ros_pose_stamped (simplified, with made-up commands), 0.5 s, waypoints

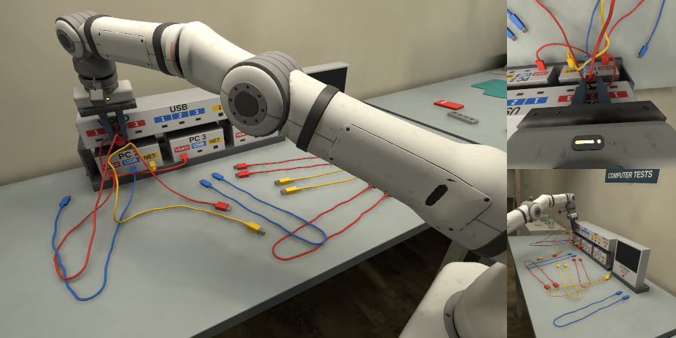R 811 228 150, 22 -5 -97, 27 96 1, 18. Camera 141 381 412, 65 -55 -53, -67 -74 -5
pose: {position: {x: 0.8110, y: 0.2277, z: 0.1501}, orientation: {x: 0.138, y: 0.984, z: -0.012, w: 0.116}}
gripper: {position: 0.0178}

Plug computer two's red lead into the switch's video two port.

pose: {position: {x: 0.8093, y: 0.2274, z: 0.1494}, orientation: {x: 0.138, y: 0.985, z: -0.012, w: 0.104}}
gripper: {position: 0.0096}
